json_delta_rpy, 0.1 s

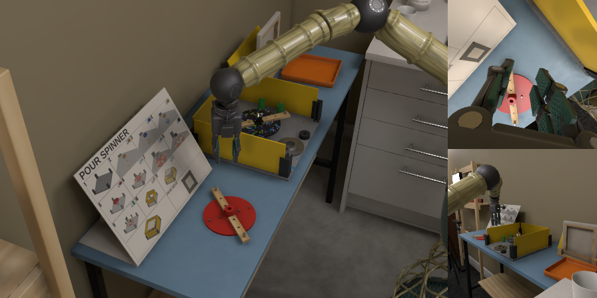R 803 188 124, 1 0 -100, -90 -43 -1, 37. Base. Camera 331 1327 1173, 30 -71 -64, -92 -38 -1

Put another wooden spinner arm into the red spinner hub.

{"arm": {"position": {"x": 4.6, "y": -24.7, "z": 7.2}, "rotation": {"roll": 0.0, "pitch": 0.0, "yaw": -8.0}, "grip": 0.43}}
